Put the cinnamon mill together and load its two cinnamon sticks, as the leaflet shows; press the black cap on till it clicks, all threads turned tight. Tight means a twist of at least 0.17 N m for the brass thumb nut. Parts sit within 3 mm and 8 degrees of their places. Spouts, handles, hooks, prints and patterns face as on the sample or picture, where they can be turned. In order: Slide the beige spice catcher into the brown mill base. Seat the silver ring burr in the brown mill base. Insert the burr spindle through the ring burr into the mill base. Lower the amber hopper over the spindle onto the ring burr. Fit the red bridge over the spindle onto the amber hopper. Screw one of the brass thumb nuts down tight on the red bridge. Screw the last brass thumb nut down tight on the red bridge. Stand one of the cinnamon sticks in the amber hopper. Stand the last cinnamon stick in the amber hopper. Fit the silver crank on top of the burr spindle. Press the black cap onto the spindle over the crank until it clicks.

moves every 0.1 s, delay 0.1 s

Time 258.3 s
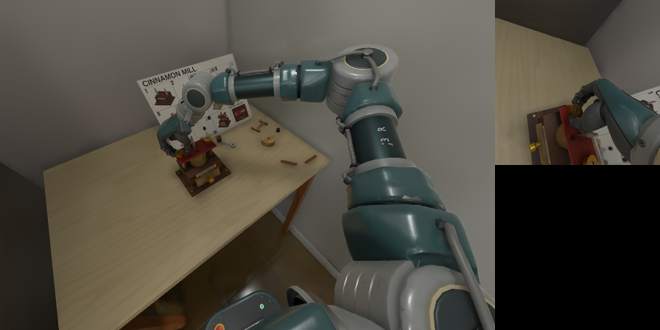C551 R446607349499600501400499506020t515530624i524565625m507564625r490540564l478540558e550545332

R499499498500510500500t504529489i497483495m499483493r500500497e498488498
R499499498500516500500l501501498
R500499498500521500500t505529488i497484494m500486493r500500497l500501498
R500499498500525500500t506530488l500500498
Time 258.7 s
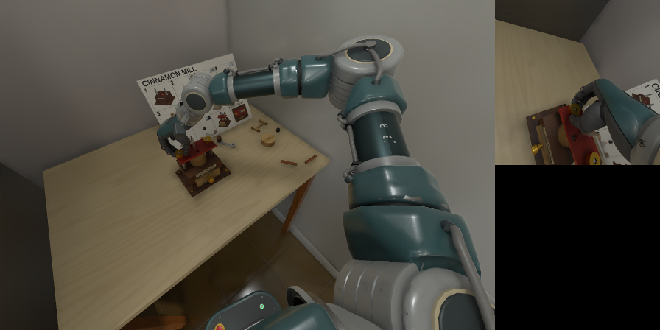C551 R446607349499600500402499518018t513530624i524563625m506562625r490540561l479540555e549541332

R500499498500526500500m499485493r500501497l500500498
R499499498500526500500
R500499498500526499500t512529488r500501498l500501498
R500499499500523499500e487492499
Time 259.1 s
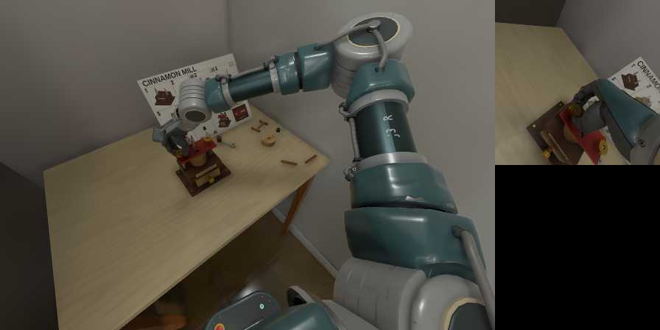C551 R446607348499600500416499554017t509530623i524562625m505563625r490541558l478540553e546533330

R500500499500518500500
R500499499501511500500t514529488m500483492r500501499l500501499
R499499498500505500500
Ri497483494m501488494r500502499
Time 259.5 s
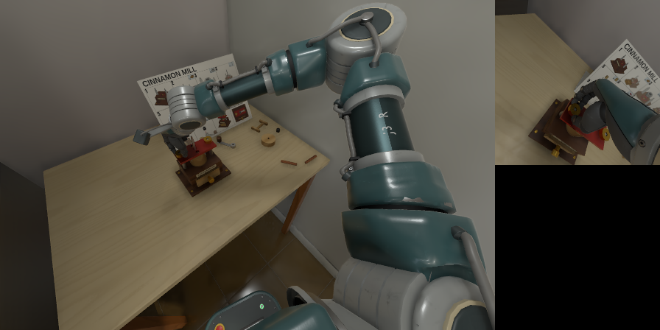C551 R447607349499600501429499571016t511531623i524564625m505560624r490542556l478542551e543532330

hold
Rt512526489i497484494m500490495
Rt505512497i498493498m499495498
Rt499500500i499500500m499500500r500499500
R498499496500499500500t500499500i500501500m500501500
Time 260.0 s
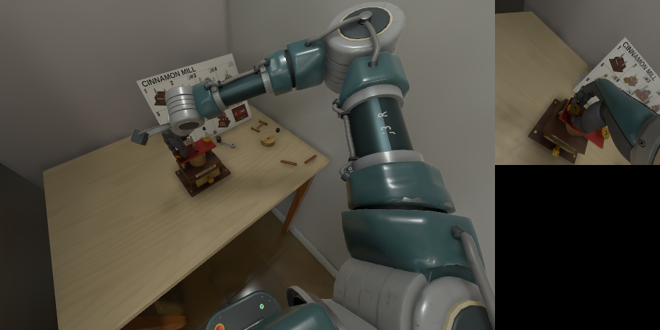C551 R446607349500600500430499571017t511530623i524564625m505560624r490543556l478542551e543532330

R498499497500498500500t501499500i500502500m500501500
R498500497500489500500t501498500i500502500m500501500
R499500497500479500500t501497500i500503500m500503500
R500500498499471500500t503493500i500506500m500509500r500499502l501498503e513507501
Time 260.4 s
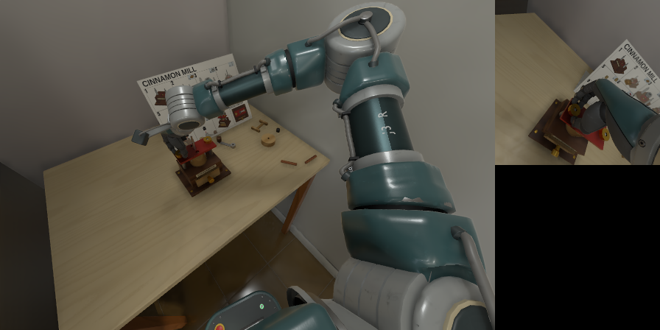C551 R446607348500600501426500567022t510528624i524566625m505563625r490542556l478542551e544532330

R500499499500467500500t504494501i500504500m501510500r500498506l500499503
R499499500500466501500m501507500r500499505l501498506e512525505
R499500499500467501500t502499500m501501500l500499504e509538508
R500500499500470500500r499501504l500500503
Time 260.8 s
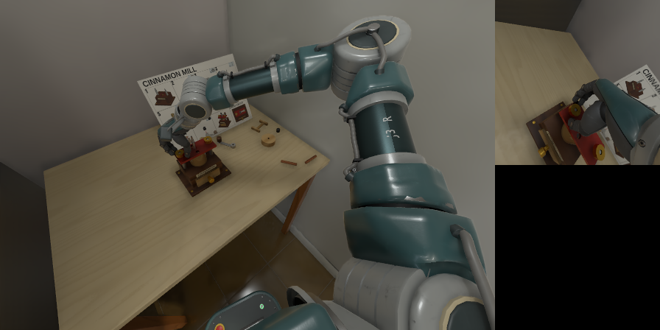C551 R446607349500600500404500530036t514521624i524571625m506573625r490540561l478540555e548537331

R500500499500480500500l500500502
R500500498500491500500r500500502
Rr500500502
R500499498l501500501
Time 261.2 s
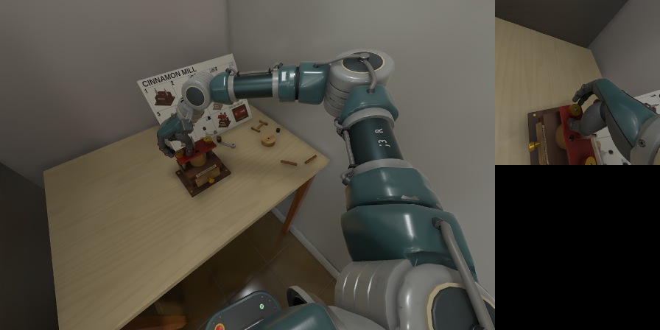C551 R446607348499600500400499501035t515522624i524571625m506572625r490541564l478540558e550547333

Rt500501500i500498500m500498500r500499501
R499500499501500500500t500504500i500495500m500495500
Ri500495500
Ri500495500m500495500
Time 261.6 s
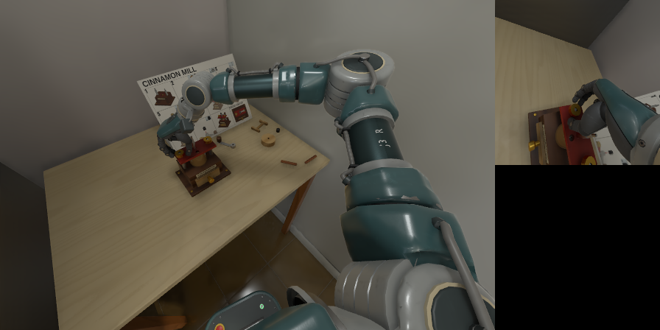C551 R446607349499600500400499501030t515524624i524568625m506569625r490540566l479540559e550547333

R500499499t500503500i500495500m500495500
Ri500495500m500495500
R500500499t500503501i499500500m500495500
Rt500503501m500501500
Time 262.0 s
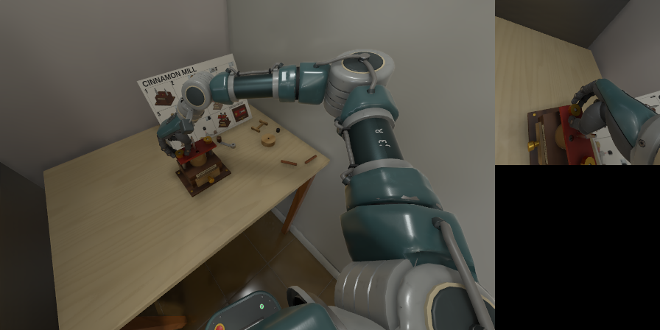C551 R446607349499600501400499501023t515527624i524564626m506564626r490540566l479540559e550547333

R501500498500501500500t500504499i499495499m500497499
Rt502515495i499488497m499491496r500501498l500500498
R500500499500501500500t503524491i498483495m499486494r500500497
R500500499500505500500t503527489i497482493m499484492r500500497l501500497
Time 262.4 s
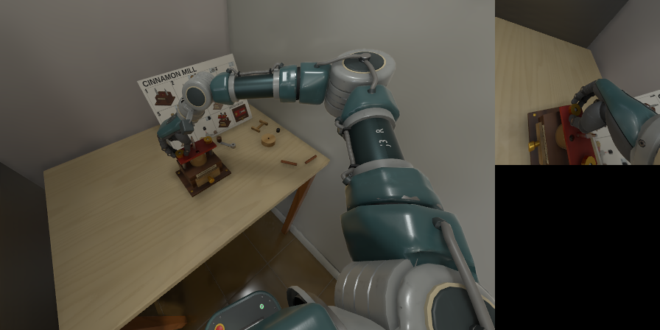C551 R447607349499600500400499502019t515529624i524563626m506563625r490540564l479540558e550547333

R500499499500511500500t504528489r500500497
R500499499500518499500r500500497l501500498
R500499499500523499500t506528489m500485493r500500497l500500498e496478496
R500499499501526500500i497483494r500500497l500500498
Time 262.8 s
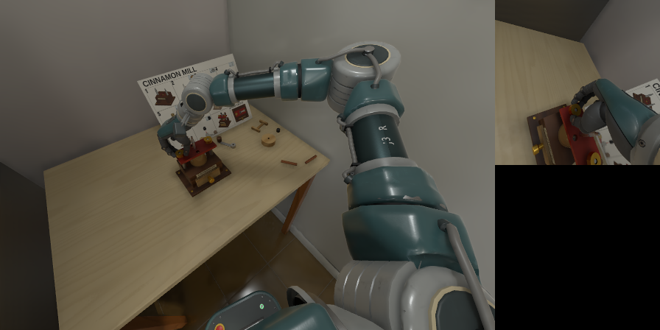C551 R447607349500600500402500519018t512530624i524563625m506562625r490540561l479540555e550544332

R500499498501527500500
R499499498501527500500t509528489m499486494r500501498l500501498
R499499498500526500500
R500499498500523500500t514527489r500501498l500501498
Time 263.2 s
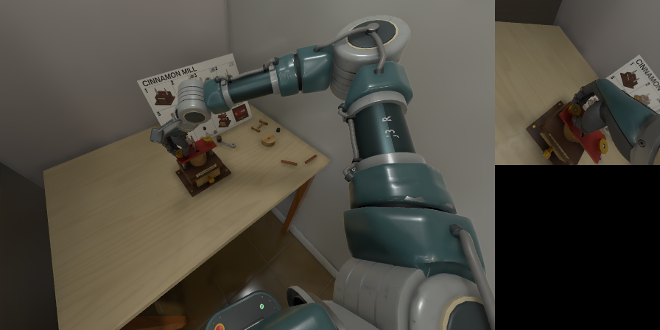C551 R446607348499600500417499556017t507531623i524562625m506563625r490541558l479541552e547535331

R500499498500518499500
R500499499501510499500t515528489m499484493r499501499l500501499
hold
hold
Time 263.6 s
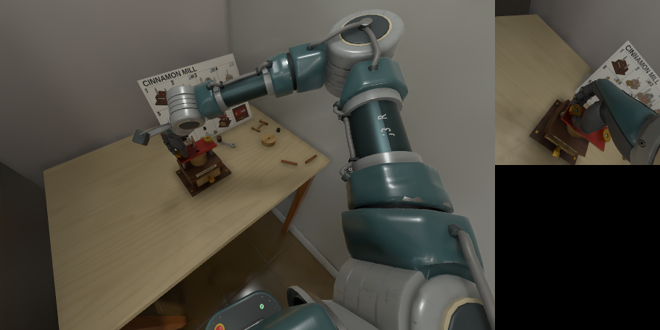C551 R446607348499600501427499569017t508530623i524561625m506564625r490542556l478542551e544534331

Rt513523492i497487495m499486494r500501499
R500498499t505509498i499495498m500495498r500501500
R500499499500500500500t499500500i499500500m500501500r500499500e499497499
R500499499500497500500t499499500i499501500m501502500r500499500
R500500499500487500500t500498500i499501500m500502500
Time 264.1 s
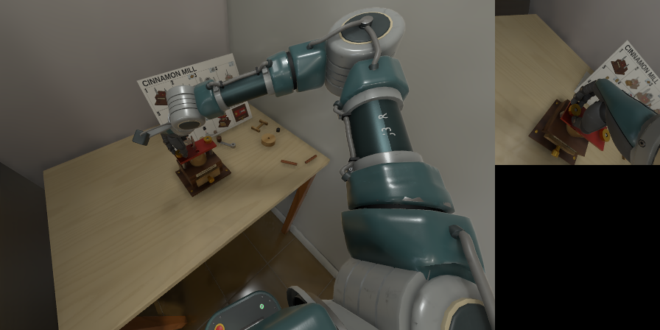C551 R446607348499600500426499567021t508529623i524564626m506565625r490541556l478542551e544533330

R500500499500477499500t500498500i500501500m500502500
R500500499500469500500t501495500i500504499m500505500r500500501l500499501
R500499499500465500500t504493500i500507499m500506500r500499502l501498503
R499499499500465501500t505495501i499507500r500499505l501497504e510530506
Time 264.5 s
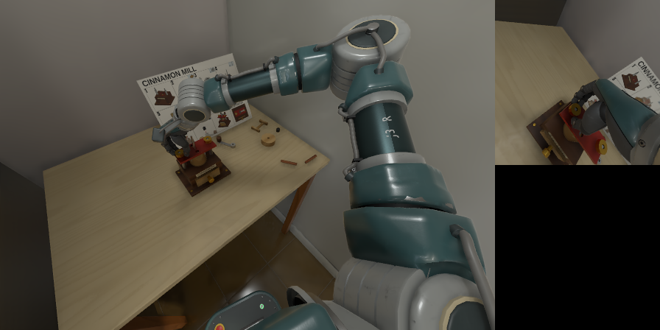C551 R446607348500600500408500540028t509525623i524567625m506569625r490541557l478541552e547536331

R499500499500467500500t504498501i499503500l501499505
R500500499500473500500t503500501l500499503
R500499499500484500500r500501504l500500502
Rr500500504l500500502
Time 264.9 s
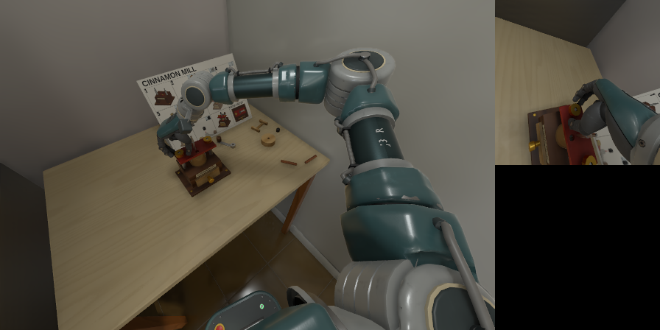C551 R446607349500600500400500500036t514522624i523572625m506572625r490540562l478539557e549546333

hold
Rr500500502l501500502
Rt501505500i500497500m500495500
R499500499t501506500i500496500
Rt500506500i500496500m500495500
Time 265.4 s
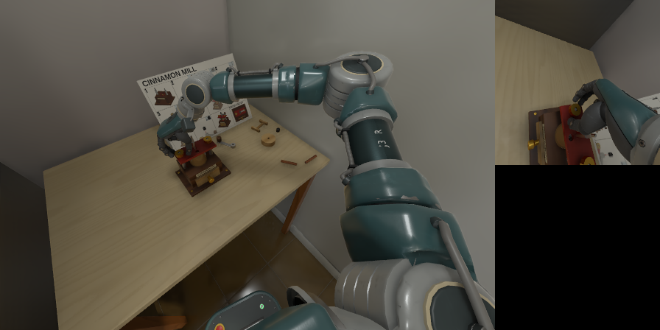C551 R447607349500600500400500498033t515523625i523571625m506571625r490540566l479539559e549548333

Rt500505500i500496500m500495500
R500499498t500505500i500496500m500495500
Rt500499500i500496501m500495500
Rt500505499i500499500m500498499
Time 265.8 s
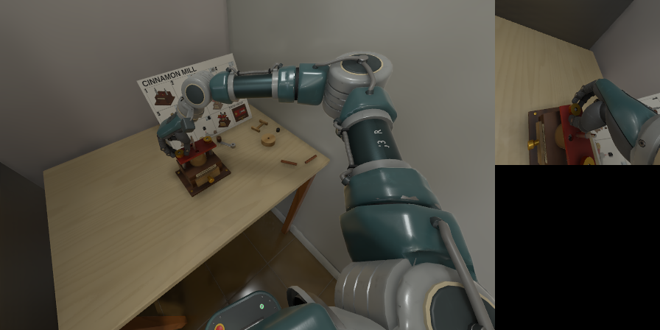C551 R447607349500600500400500498022t515528625i524566626m506564626r490540566l479539559e549548333

R500500499500501500500t502518494i499494497m500492496r500500498l500501498
R500500499t503529489i498488496m500487494r500500497l500500497
Rt504532486i498486495m500485493r500500497l501500497
R499499498501503500500i498485495m499484493r500500497l501500498
R499499498501508500500r500500497l501501498
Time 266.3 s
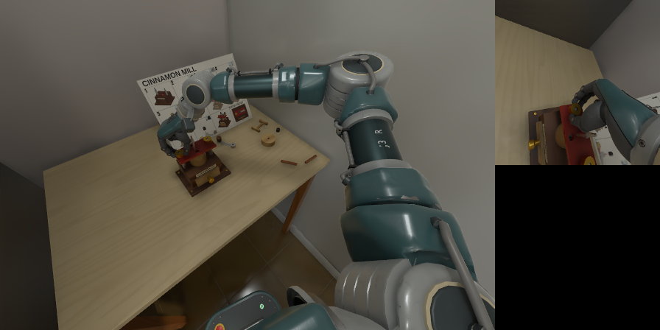C551 R447607349500600500400500499018t515531624i524565625m507564625r490540563l479539556e550547333

R499499498500514500500r500500497l500500498
R499499499500520500500r500500497l500500498
R498499499500524500500
R498499498500526500500t507530487i497485495r500501497l500501498
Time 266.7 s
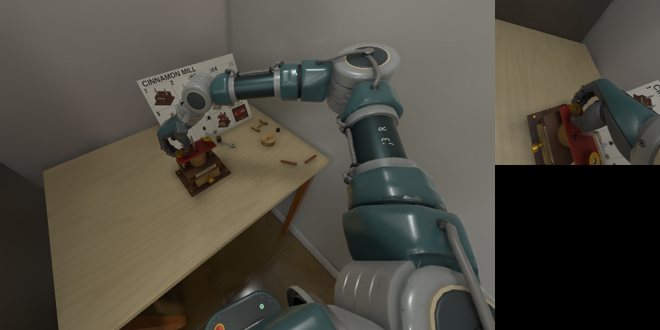C551 R447607349500600500401500516017t513532624i524565625m505563625r490540560l479540554e550544332

R498499498500527500500
R498499498501527500500t511530487i497485495l500501498
R498499498501525499500r499501499l500501499
R499499497500520500500t515530487e489492499
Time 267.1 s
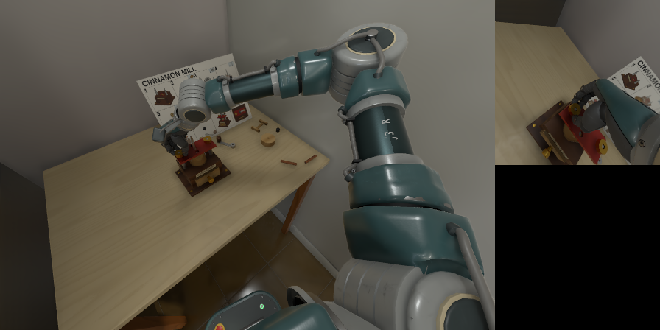C551 R446607349499600501416499554015t508533623i524564625m505561624r490541557l478541551e547537331

R498498496500514500500i497484494m500490495r500501499
R497498495500507500500
hold
Rt516529488i497483494m501493497r500501499
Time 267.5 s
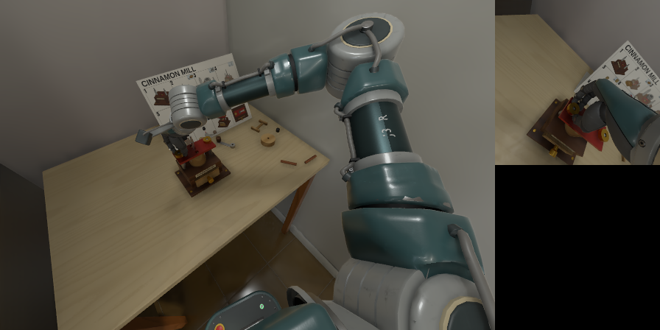C551 R447607349499600501426499567013t509534623i524564625m505558623r490542556l478541551e545535330

hold
Rt511518494i498489497m500496498
Rt502503499i500498499m499499499r500499500
R496497495t500499500i500501500m499500500
Rt500499500i500501500m500501500
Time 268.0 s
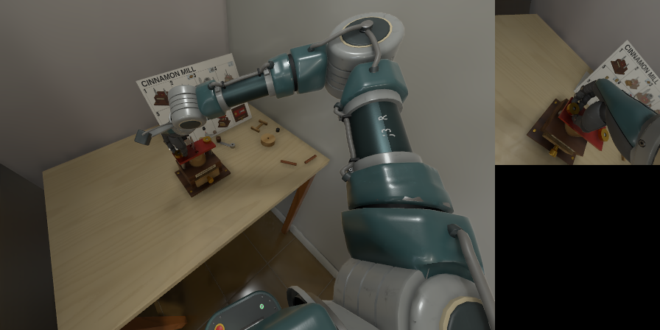C551 R446607349499600501426499568015t508532623i524565625m505559624r490542556l478541551e544535330

R498497496t501499500i500502500m500501500
R499497497t502500499i500503500m500501499
R499497497t504493500i500507500m500507500r500499502l500499501
R499495498t507492500m501509500r500499506l500499503
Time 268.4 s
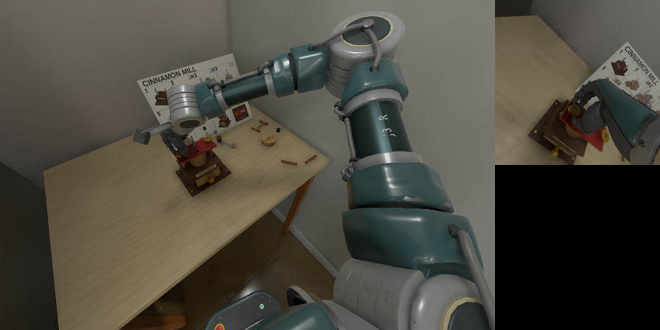C551 R446606348499600500426499567021t507529623i524567625m505563624r490542556l478541551e545535330

R499491498t507493501i500502500m502509500r500499506l501497504
R500483499t504498501m501504501r500499503l501499505
R500479499m501500501r500500502
R500481499m500499501r500500502l500500503
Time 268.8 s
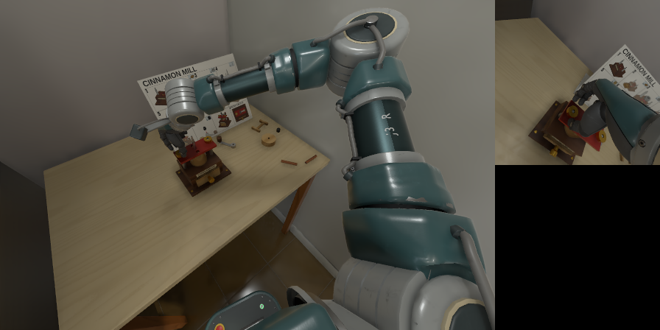C551 R446601348499600500426499567036t515521624i524572625m506572625r490540562l479539556e546532330

R500488499t500501500
R499494499r500500502l500500502
Rr500500502
hold
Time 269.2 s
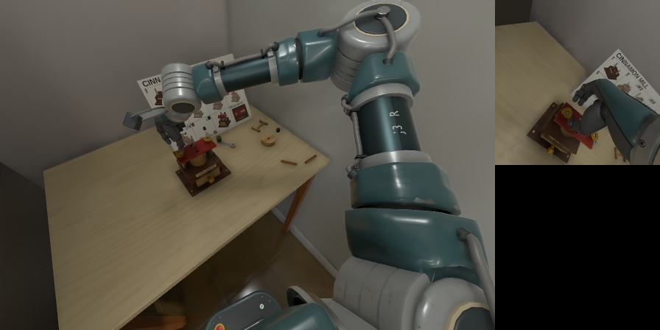C551 R446597348499600500426499567035t515522624i524571625m506571625r490540564l479539559e546531329

R500500498
Ri499501501
Rt500494501i498508502m499492496
Rt500482502i496520502m499481482
Rt500472500i494527499m500474464
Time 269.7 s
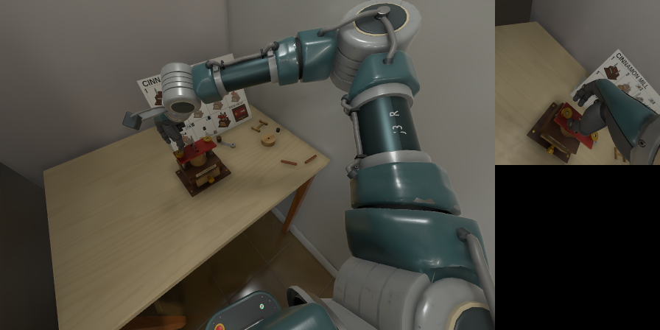C551 R446597348499600500426499567042t515515626i522582627m505561618r490540566l479539560e546531329

Rt500473497i494524496m501482458
Ri495513497m501495474
Rm501499490
Rm500500495
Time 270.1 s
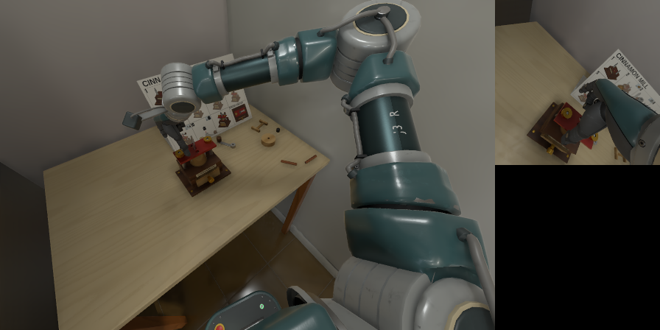C551 R446597348499600500426499567071t515489623i516605624m506544578r490540566l479539560e546531329

hold
hold
hold
R499495499t500506502i500498501
R499489499t500513502i500493501
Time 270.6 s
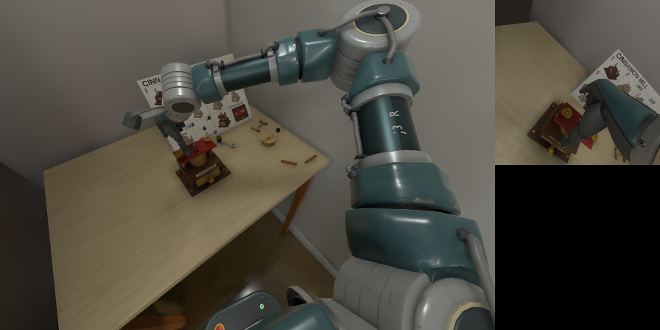C551 R446597348499600500426499567071t515488623i515603624m506544574r490540566l479539560e546531329

R500478499500496500500t501515500i500488501
R502471499499492501500t500512496i500488496e510491495
R509470501498485502500t500509491i500490491
R517478503497479502500t500512484i500489484
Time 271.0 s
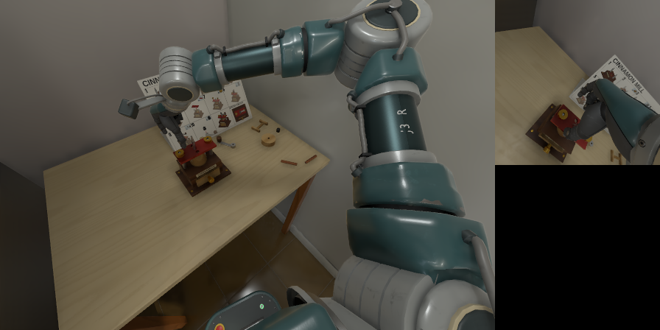C551 R447588348499600499421499562046t515505622i515588623m506544574r490540566l479539560e551528328

R530495507495473502500t501510486i501489486
R539511509495470502500t501511491i501490492
R547525511495468501500t501510497i501490498
R550531511495468501500t501511500i501495500
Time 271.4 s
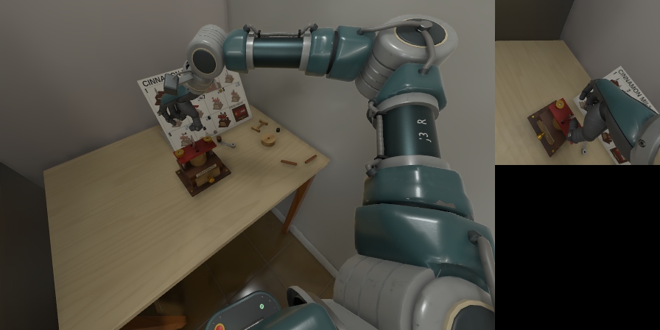C551 R458586351497600493406500533027t516518607i516575608m506544574r490540566l479539560e562537328

R551534511494468500500t501507500i501495500e521537498
R551535511494468500500t500498500i501497499e512531499
R551535511495467499500t500503497i502489496m500500498r500500498l500500498e503524501
R551535511495467499500t500499500i500498500m500499500r500500501l501500500e496520503
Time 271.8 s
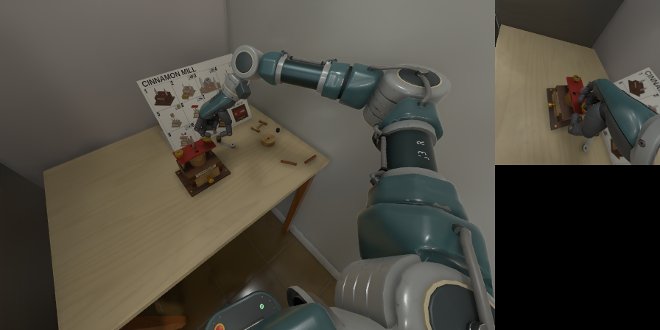C551 R481602357502599484401500484015t517526606i518567607m506544574r490540566l479539560e571555327

R551534511495468498500t500502500m500500501l500500501
R551533511495468497500t500506499i500496499m500500499r499500500l500500499
R550534511496467496500t500501500i499501500m500501500r499500500l500500501
R550534511497467496500l500500501
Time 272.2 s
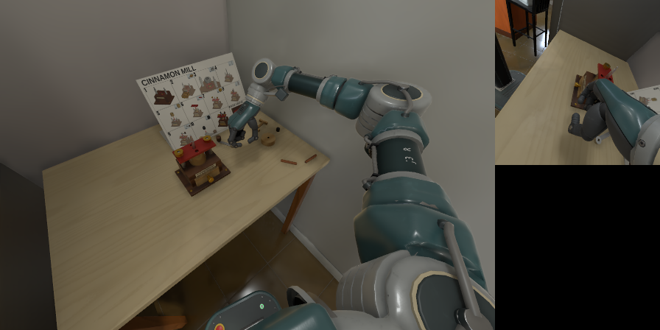C551 R500613361511598481415499448009t517529606i518564607m506543574r490540566l479539559e569559328

R551534510497467495500m500500501l500500501e478512507
R551533510497468495500i500501501e478510506
R545530509498471494500
R538525507499475495500
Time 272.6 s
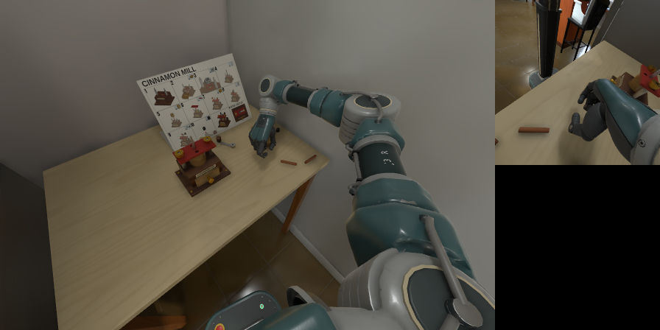C551 R521628366523596484446498416011t517529606i517565607m506544574r490540566l478539560e562566330

R526517505500482496500
R516509503500489497500
R507504501501494498500
R504502500
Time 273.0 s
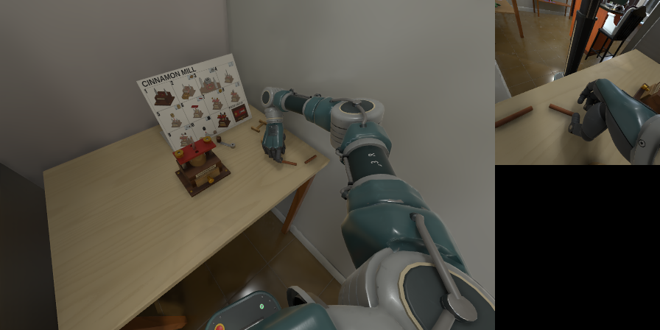C551 R534636369531594489470499405011t517528606i518565608m506544574r490540566l478539560e558569331

hold
hold
R499499498
hold
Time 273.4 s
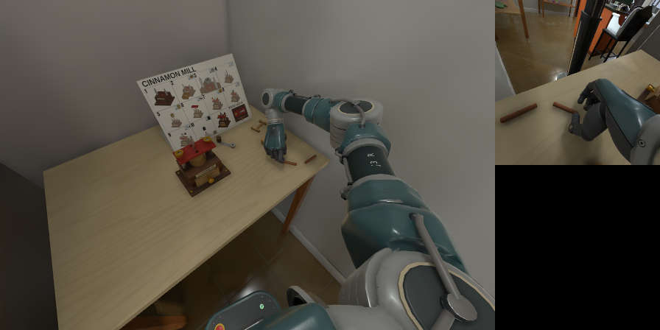C551 R535637369532594490472500404011t517528606i518565608m506544574r490540566l478539560e558569331

hold
R500502498
R500505498
R499509498
